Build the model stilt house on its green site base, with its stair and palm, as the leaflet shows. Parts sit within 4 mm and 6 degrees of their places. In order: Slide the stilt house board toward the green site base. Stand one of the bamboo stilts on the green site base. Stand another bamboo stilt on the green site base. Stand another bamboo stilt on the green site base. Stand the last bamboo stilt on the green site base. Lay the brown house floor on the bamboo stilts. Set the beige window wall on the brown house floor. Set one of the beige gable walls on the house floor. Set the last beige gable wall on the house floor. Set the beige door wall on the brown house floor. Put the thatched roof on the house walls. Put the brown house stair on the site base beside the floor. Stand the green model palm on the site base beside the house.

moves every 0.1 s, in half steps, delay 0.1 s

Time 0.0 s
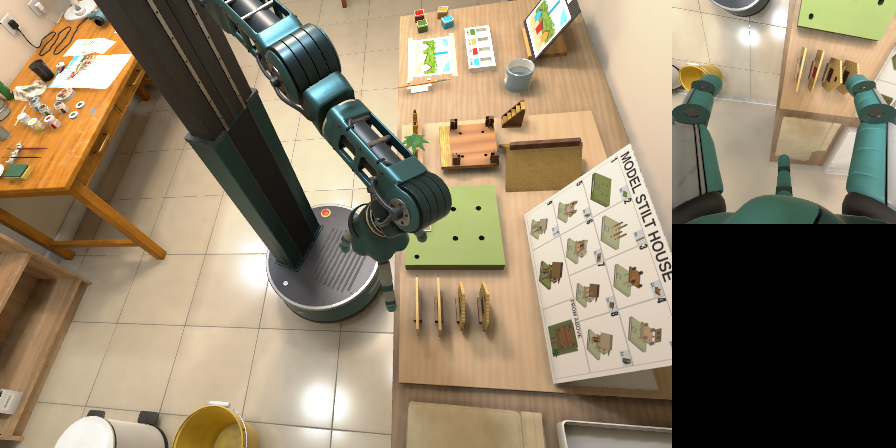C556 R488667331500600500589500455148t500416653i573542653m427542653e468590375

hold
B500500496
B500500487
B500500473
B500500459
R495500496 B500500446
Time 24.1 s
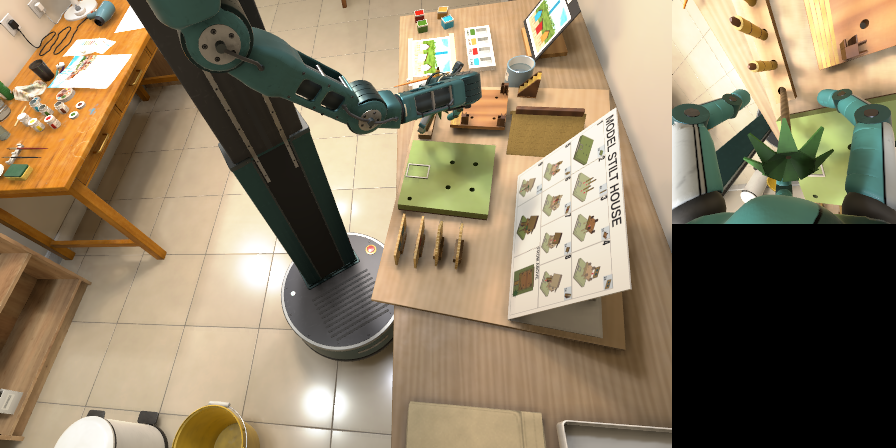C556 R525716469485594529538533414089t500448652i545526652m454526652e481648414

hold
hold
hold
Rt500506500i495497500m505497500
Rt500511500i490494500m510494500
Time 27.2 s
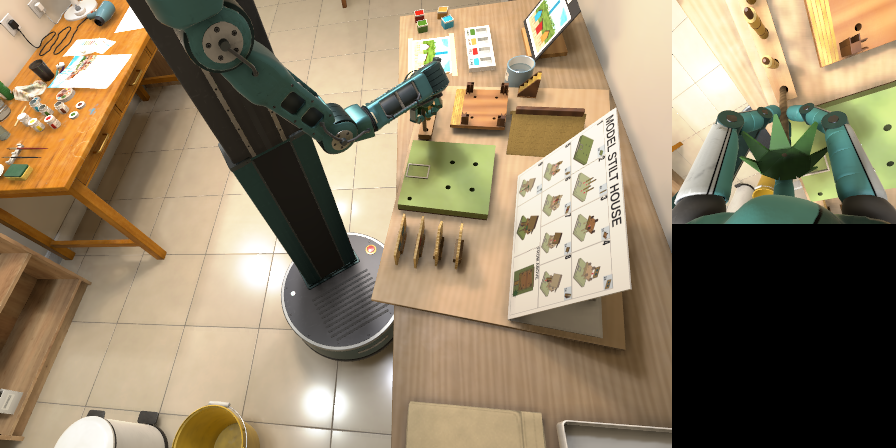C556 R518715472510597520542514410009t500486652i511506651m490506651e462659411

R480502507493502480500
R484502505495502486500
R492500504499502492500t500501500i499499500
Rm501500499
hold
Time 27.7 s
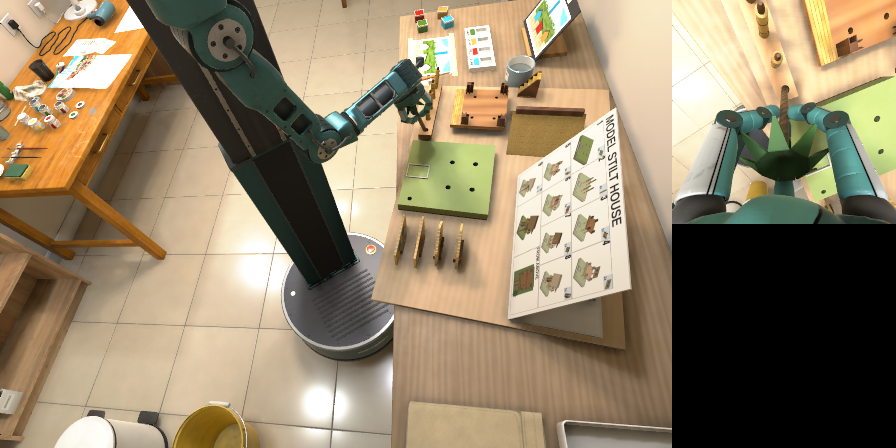C556 R514715473527595515542503409011t500486651i512507651m489506652e453662409

hold
Rt500497501i502501501m497501501
Rt500482502i515509502m484509503
Rt500468502i529517502m470517503
Rt500467500i531518500m469518500
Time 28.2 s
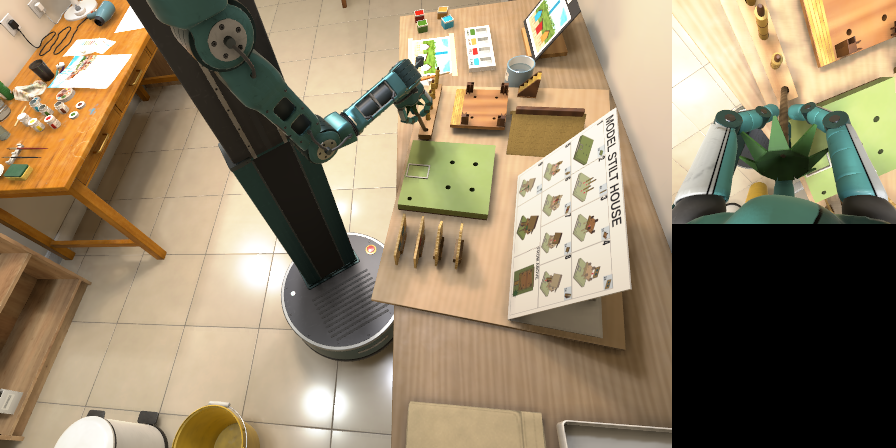C556 R514716473526595515542503409019t500481653i515509652m486508652e453662409

Rt500478499
hold
hold
Rm498501500
hold
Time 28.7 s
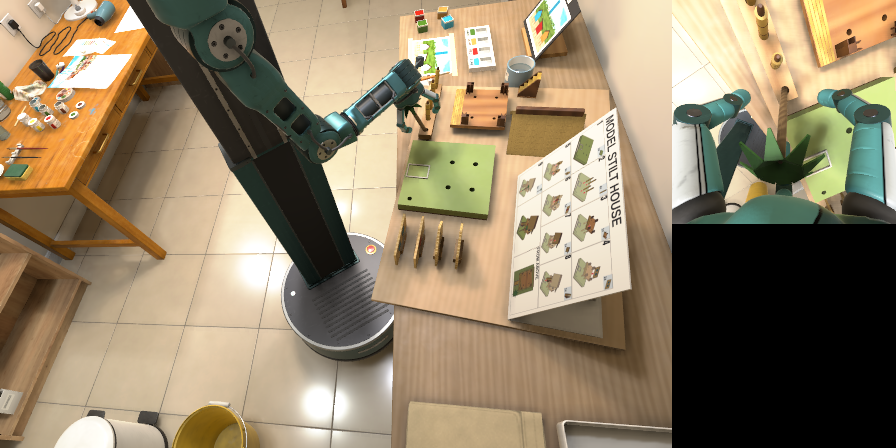C556 R514716473526595515542503409089t500447653i546527652m455526652e453662409

hold
R489482492
R476460485
R469432482
R468414486499500502500
R485414514496504509500
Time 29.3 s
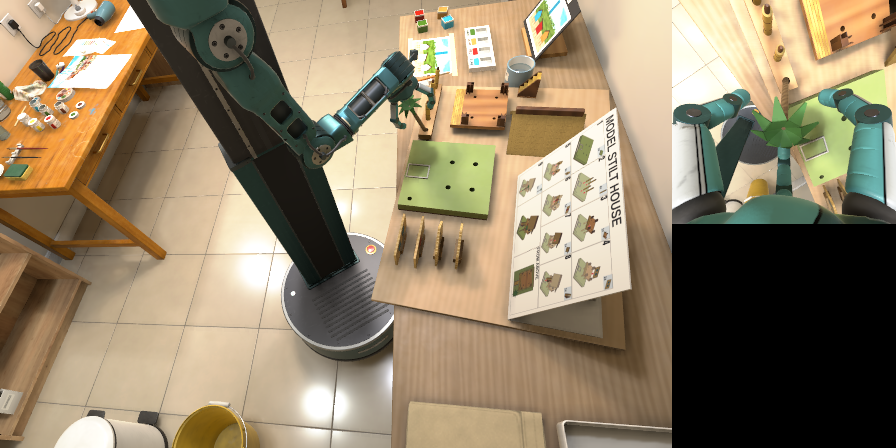C556 R509706470527595515542503409089t500447653i546527652m454526652e450663407

R507428548494508518500
R531452583492514527500
R543476600489516532500
R547498597490514527500
R546516582493512520500
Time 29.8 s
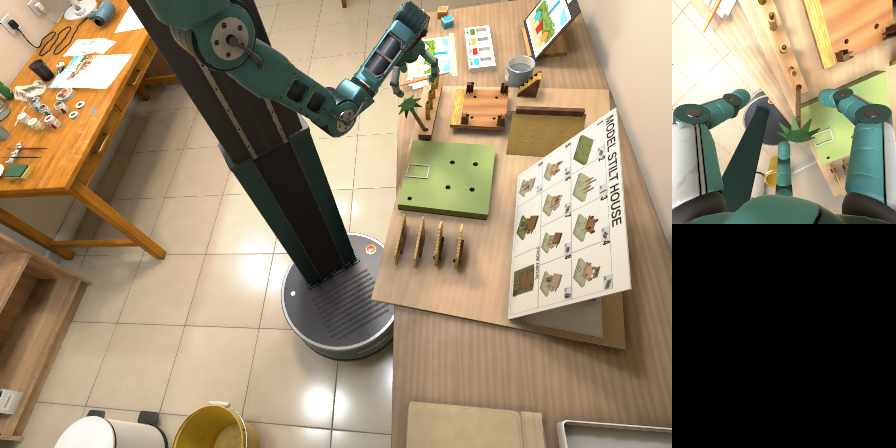C556 R514692487508599507532504405089t500447653i546527652m454526652e464655421

R543540560496510512500
R542554541498508506500
R533554522496504502500
R526542512496502499500
R515526504
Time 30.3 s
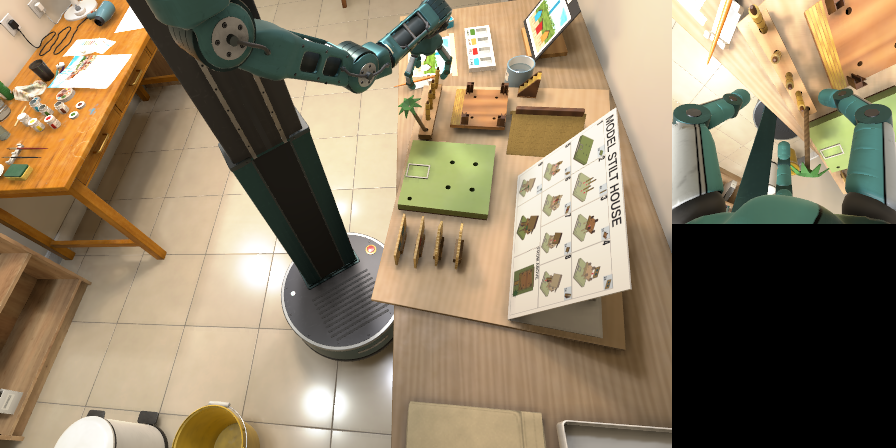C556 R523703499499600501525501403089t500447653i546527652m454526652e479639436

R506510499498500499500
hold
hold
hold
hold
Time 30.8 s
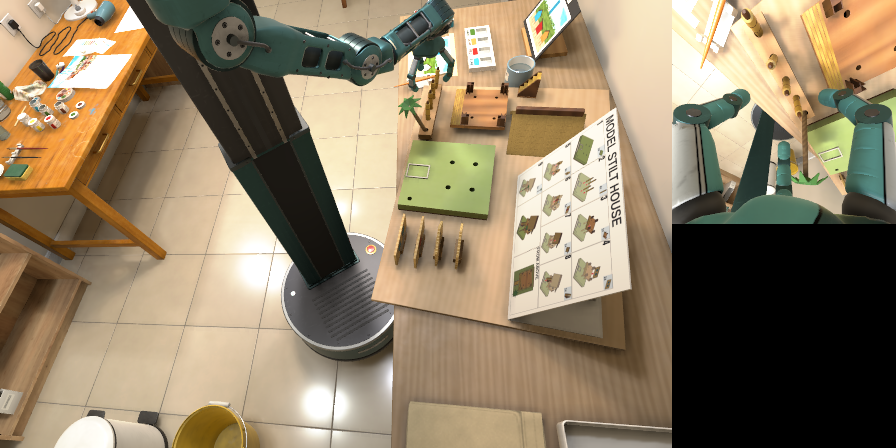C556 R524705499500600500525500403089t500447653i546527652m454526652e481636438

R500504500
R500516500e498516499
R500530500e498534499
R500544500e500546500
R500554500e502546501
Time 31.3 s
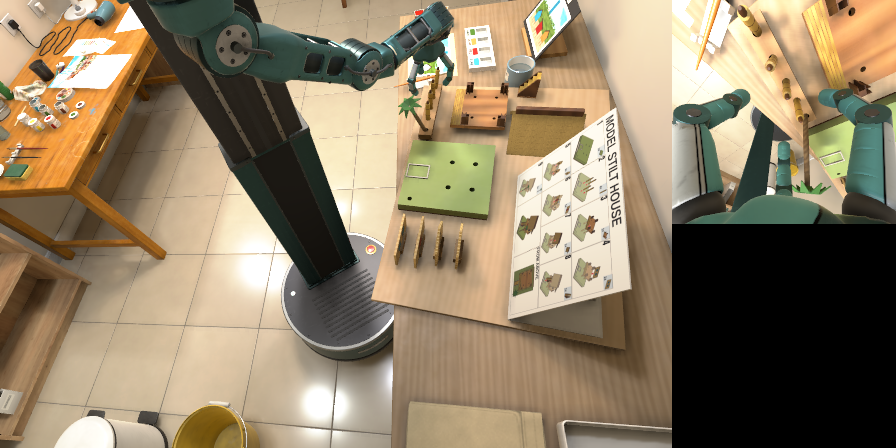C556 R525711499500600500525500403089t500447653i546527652m454526652e481642438

R500558500e502544501
R500550500e500544500
R502544501e500544500
R500544500e498546499
R500544500e498546499
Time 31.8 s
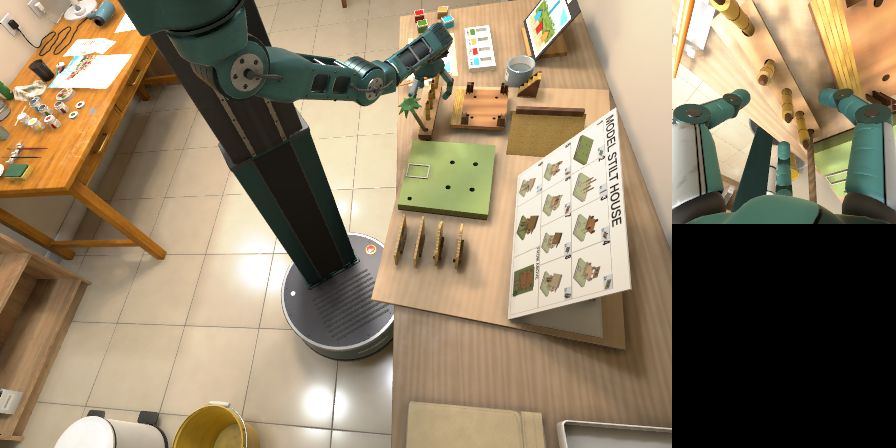C556 R525724499500600500525500403089t500447653i546527652m454526652e481654438

R500540500e498548499
R500532500e497548498
R500516500
hold
hold
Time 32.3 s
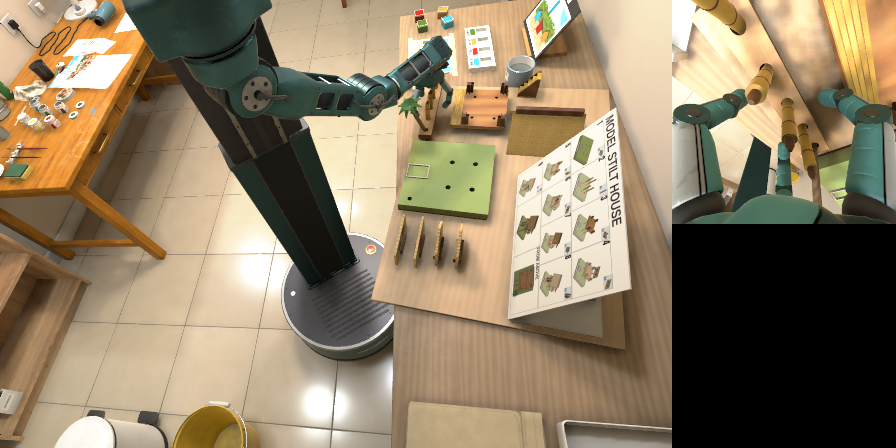C556 R525730499500600500525500403089t500447653i546527652m454526652e481662438

hold
hold
R498520499
R498536499
R498540499
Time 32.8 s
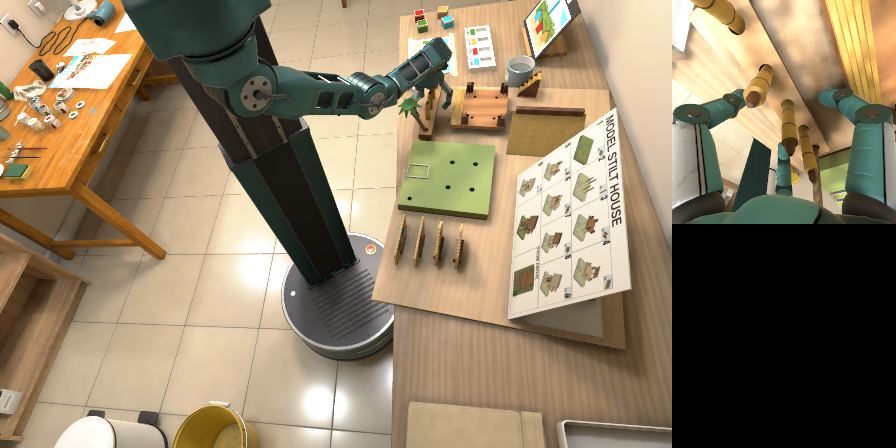C556 R524734499500600499525499403089t500447653i546527652m454526652e482661439

R499528502
R499516502
R500506500
hold
hold
Rt500505500i495497500m505497500
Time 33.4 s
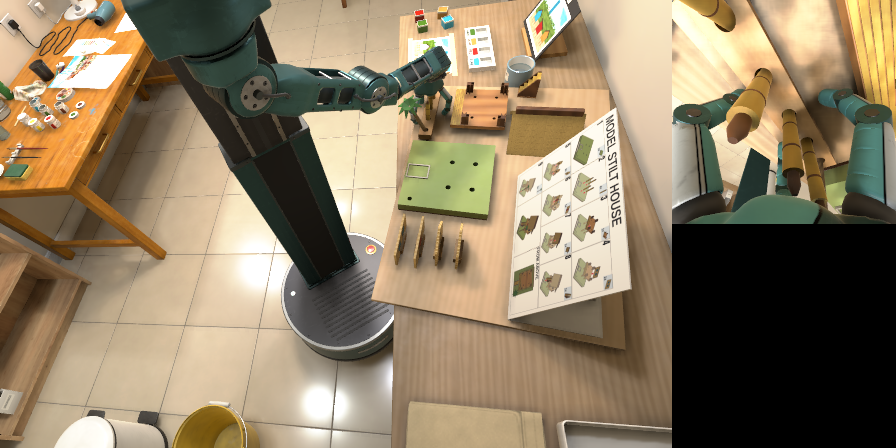C556 R524738499500600500525500403089t500447653i546527652m454526652e483659440

Rt500511500i490494500m510494500
Rt500512500i490494500m510494500
Rt500512500i490494500m510494500
Rt500513500i490494500m510494500
Rt500506500i490494500m510494500
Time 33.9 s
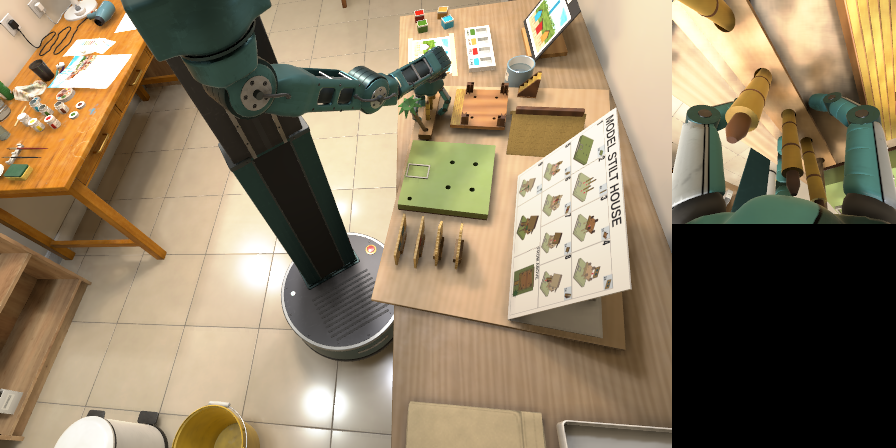C556 R524738499500600500525500403063t500462653i535520653m465520653e483659440

Rt500506500i496497500m504497500
Rt500503499i498499499
Rt500512496i487493495m512493495
Rt500520492i476486490m522487490
Rt500523490i471483486m527485486
R501500496t500520492i470483486m523487489
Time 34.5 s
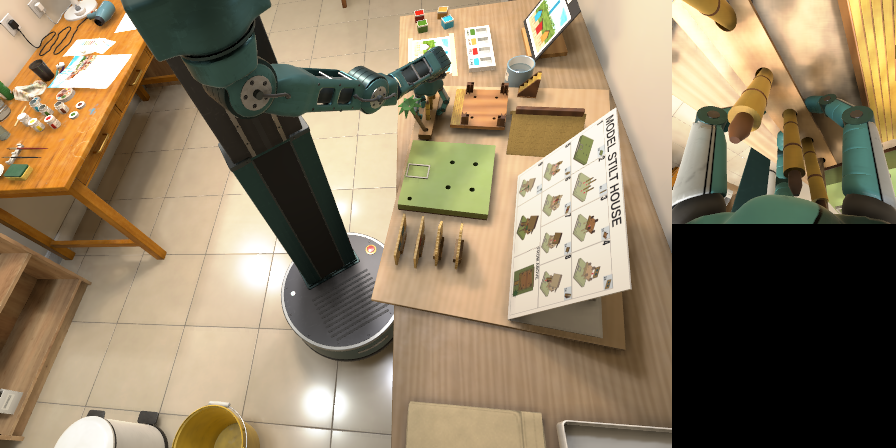C556 R524738499500600500525500403045t500473651i532518652m476514650e482659440

R499500492t500517493i471483487m520489490
R498500486502500501500t500513495i472484488m517491492
R497500480502498501500t500510496i474485490m514493494
R495500474t500508497i476486491m512495495
R491500468t500506498i477487492m510497496
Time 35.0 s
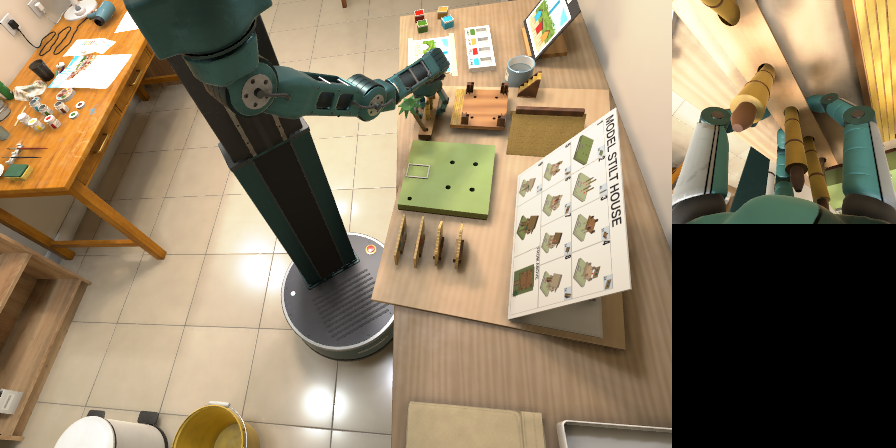C556 R523738498501600501527501404041t500477650i534520653m480512650e480664437

R491500466497500500500t500503499i478487493m507499498
R492502467i480489494m504498498
R496502472t500499500i482490495m500500499
R497504478496498502500t500498501i484491496m497502501
Rt500497501i486492496
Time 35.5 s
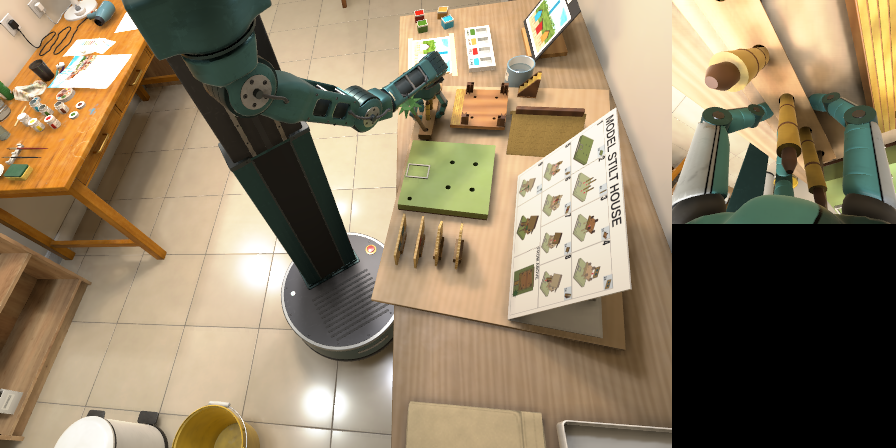C556 R522738495501600502527501404040t500477650i536521653m483510649e477668434

Rm496502501
hold
Rt500502499i485491496m501499499
R499502492499500502500t500510496i477487492m512493494
R499502494t500519491i465480484m523486486
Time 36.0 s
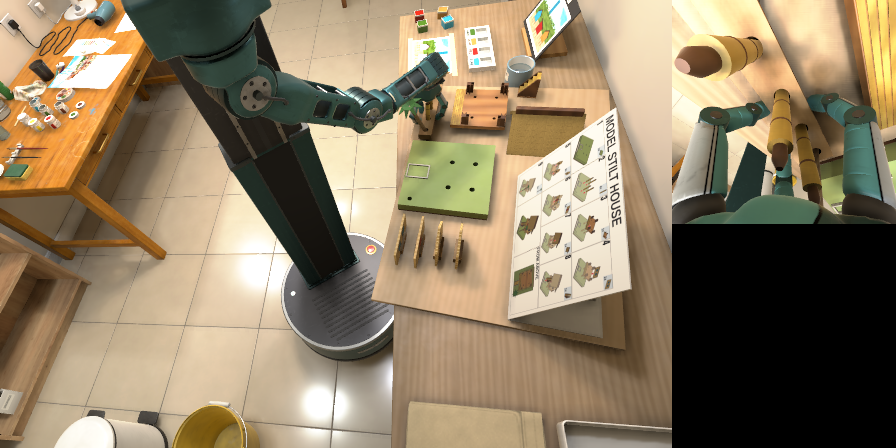C556 R522738494501600500527500404042t500476650i534520653m479512650e478668433

Rt500522489i460477479m528484482
R499500492i458476478m528483482
R498500489t500518491
R498500483i457476477
R496500479499500502500t500516492i457476477
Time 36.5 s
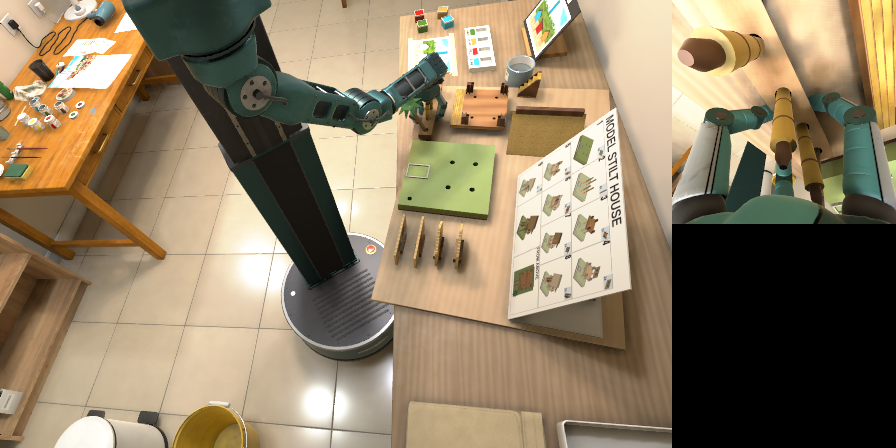C556 R521738493501600500528500404037t500482648i535520653m482510649e477669433

R495500476499500502500t500515492i457476477m526486482
R494500475t500514493i456476477m525486482
R493500472498500503500t500515492m523486484
hold
R495500476498502503500
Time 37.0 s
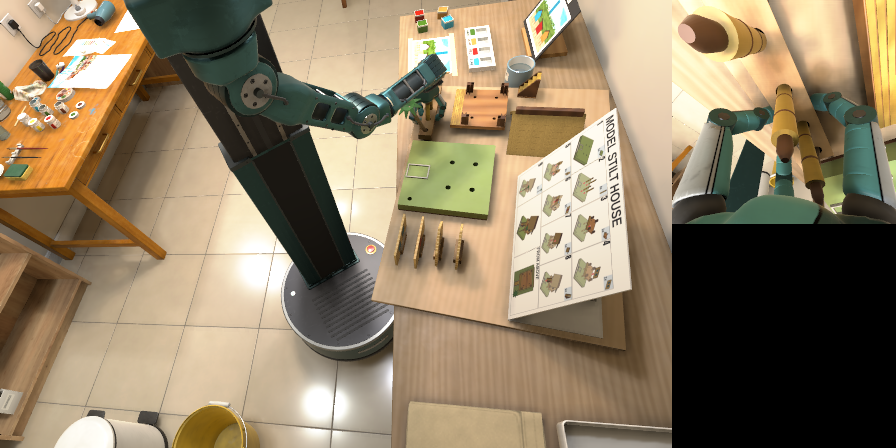C556 R520738492502600501530501405034t500485647i536521653m484509649e475671431

Rt500513492
hold
hold
R505500494t500507497i476486493m512493493
R510500500t500500501i500500501m501500500
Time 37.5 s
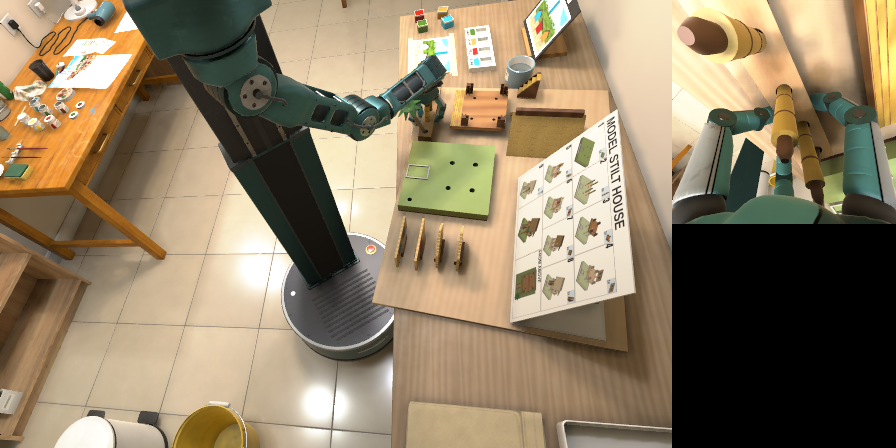C556 R520738491501600501530500405034t500485647i536521653m484509649e475671430

R510498503t500499500i501500500m499500500
R510498503t500498500i501500500m499501500
R515490514499506502500t500498500i501500500m498501500
R520478527499510502500t500497500i501501500m498501500
R522452541500510500500t500484502i506503499m487507501
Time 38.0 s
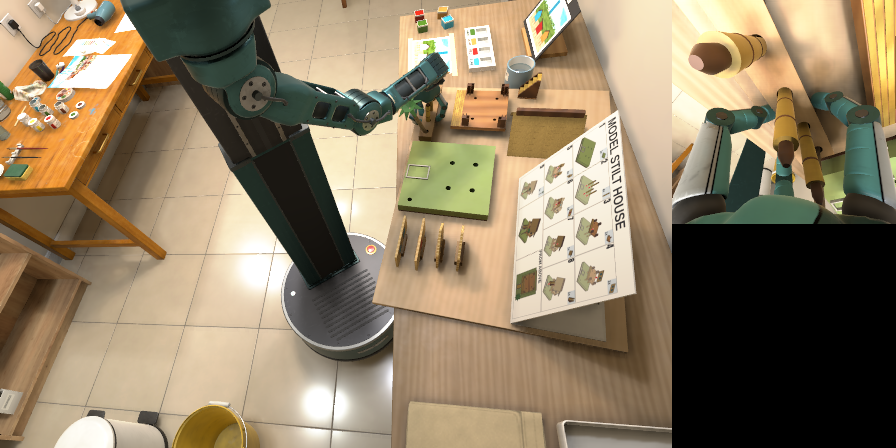C556 R522737494499600499527499404042t500480649i539522654m480511650e478667434

R524432548503508500500t500474503i509505499m479512501
R522424554503512500500t500476503i506504499
R523424557503518500500t500488501i502501499m490506501
R521430558506526499500t500498501i498499500m498501501
R521440556507530500500i497498500m500500501
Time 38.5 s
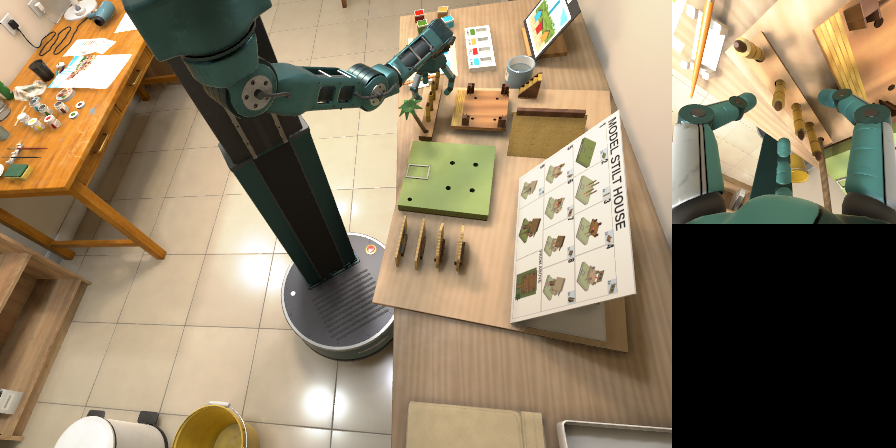C556 R528718508500600502513502401078t500455652i545526652m461522652e483656443

R519452549507532500500i496498500
R516462542508534499500i496498500
R512476537508534499500i496497500
R510482533506532499500
R510488527506526499500
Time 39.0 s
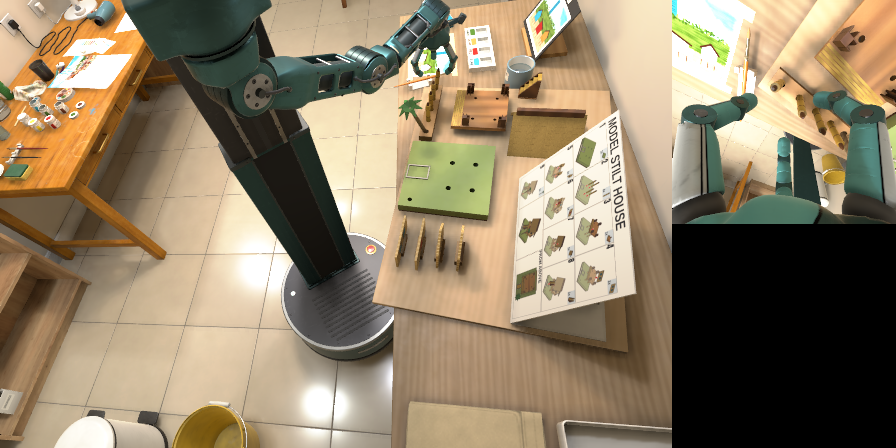C556 R532710519502600508483508402073t500456653i540523653m461522652e483650448

R507494520506520499500
R504500511503512500500
hold
hold
hold
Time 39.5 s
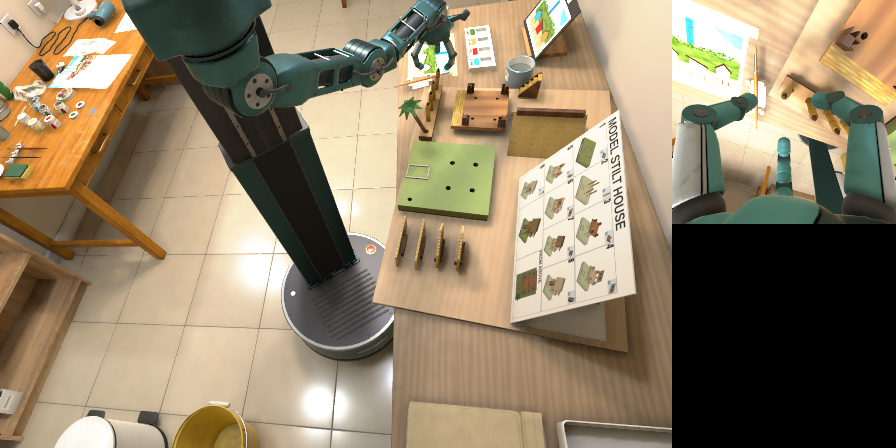C556 R533709522503599510473510404073t500456653i539523653m461522652e483648450

R501504498
R501516498e500518500
R500532500e498538499
R498546499e498550499
R500554500e500544500
R500554500e502542501
